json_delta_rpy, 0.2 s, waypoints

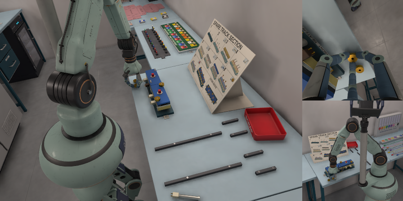R 204 351 18, 0 0 -100, -50 86 0, 19, tips 0 -17 146, 15 9 146, -16 9 146. Base. Camera 179 -619 677, 7 77 -63, 97 -20 -13

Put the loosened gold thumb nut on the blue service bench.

{"arm": {"position": {"x": 0.2, "y": -0.3, "z": -0.3}, "grip": 0.04, "thumb": {"thumb_x": 0.0, "thumb_y": 3.0, "thumb_z": -1.0}, "index": {"index_x": -4.0, "index_y": -2.0, "index_z": -2.0}, "middle": {"middle_x": 4.0, "middle_y": -2.0, "middle_z": -2.0}}, "base": {"forward": -0.2, "left": 0.0, "turn_left": 0.0}}
